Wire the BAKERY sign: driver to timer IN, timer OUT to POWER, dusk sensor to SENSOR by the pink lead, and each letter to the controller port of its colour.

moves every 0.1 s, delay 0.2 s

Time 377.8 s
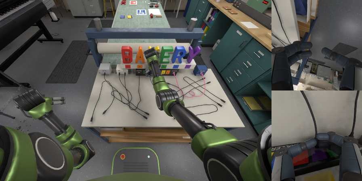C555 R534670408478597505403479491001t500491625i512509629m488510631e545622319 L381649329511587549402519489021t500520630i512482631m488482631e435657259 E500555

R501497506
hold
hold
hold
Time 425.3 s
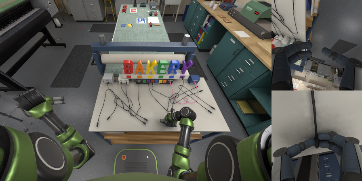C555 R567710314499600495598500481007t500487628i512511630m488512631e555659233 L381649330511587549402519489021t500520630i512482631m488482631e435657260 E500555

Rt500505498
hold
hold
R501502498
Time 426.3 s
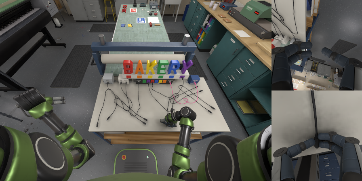C555 R566710313499600494598500481007t500488628i512511630m488511631e555659232 L381649330511587549402519489021t500520630i512482631m488482631e434657260 E500555

hold
hold
Rt500507496i500494497m500493496
Rt500514490i500488494m500488493
Rt500520485i500484490m500483489
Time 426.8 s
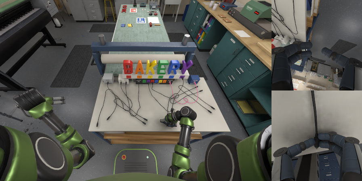C555 R567709313499600494598500481007t500488628i512511630m488511631e555659232 L381649330511587549402519489021t500520630i512482631m488482631e434657260 E500555

Rt500518486i500484490
hold
Rt500516489m500483489
hold
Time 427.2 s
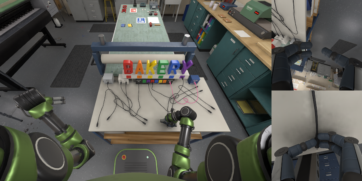C555 R566709313499600494598500481002t500492625i512510630m488511630e554659232 L381649330511587549402519489021t500520630i512482631m488482631e434657259 E500555

hold
R500496500
R500491500
R500485500
R500479500501499500500
R500470503504495499500
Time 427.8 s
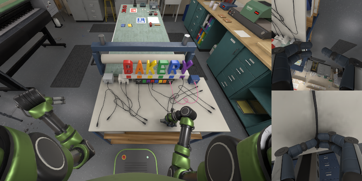C555 R566708313499600494598500481002t500492625i512510630m488511630e555659233 L381649330511587549402519489021t500520630i512482631m488482631e434657259 E500555

R498461509509490497500
R496457519517482495500
R493458528524475493500
R491463534528469491500
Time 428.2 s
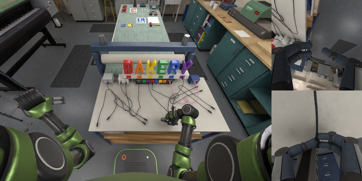C555 R566700314500600498599500485002t500492625i512510630m488511630e555659233 L381649330511587549402519489021t500520630i512482631m488482631e434657259 E500555

R491468537529466489500
R491474538528465487500
R491478538527464485500
R491482537525464482500
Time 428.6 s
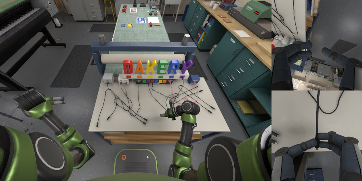C555 R564688325505596526599491514002t500492625i512510630m488511630e556659234 L381649330511587549402519489021t500520630i512482631m488482631e434657260 E500555

R492484535523463480500
R492486533520463478500
R493488531518463477500
R493490530516463475500
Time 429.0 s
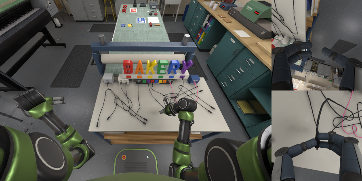C555 R561681338506584554583466545002t500492625i512510630m488511630e558659237 L381649330511587549402519489021t500520630i512482631m488482631e434657259 E500555

R494490529514463473500
R494491528511463472500
R495491527509463471500
R495492526507463471500
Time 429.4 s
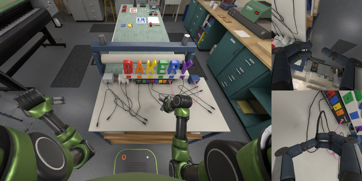C555 R559677348501572570547438563002t500492625i512510630m488511630e559660241 L381649330511587549402519489021t500520630i512482631m488482631e434657259 E500555

R495492526505463471500
R495493527503463470500
R495492528500463470500
R494492529497463471500
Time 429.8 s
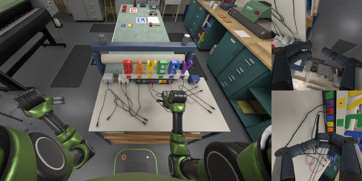C555 R557675357493566575499425566002t500492625i512510630m488511630e559660248 L381649330511587549402519489021t500520630i512482631m488482631e434657259 E500555

R494492530494463471500
R494492532491463473500
R494491534489462474500
R493491537485462476500
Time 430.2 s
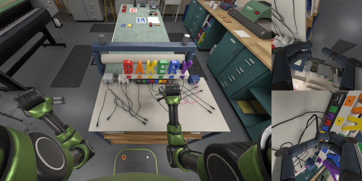C555 R555673366485571569450434556002t500492625i512510630m488511630e559659260 L381649330511587549402519489021t500520630i512482631m488482631e434657259 E500555

R492491539482463478500
R492492542477464480500
R491492544474465484500
R492493545469468488500
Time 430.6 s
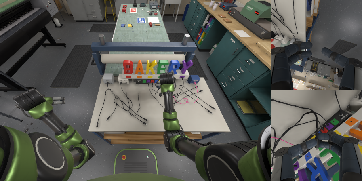C555 R552671378481584551416459536002t500492625i512510630m488511630e556654278 L381649329511587549402519489021t500520630i512482631m488482631e434657259 E500555

R493494543468471492500
R494496536475475494500
R496499527484479495500
R498500515493485497500
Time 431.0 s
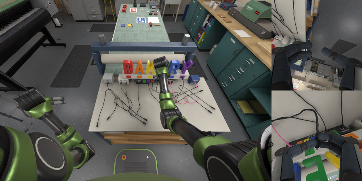C555 R549669391483597515402481511002t500492625i512510630m488511630e552639303 L381649329511587549402519489021t500520630i512482631m488482631e435657259 E500555

hold
hold
hold
hold
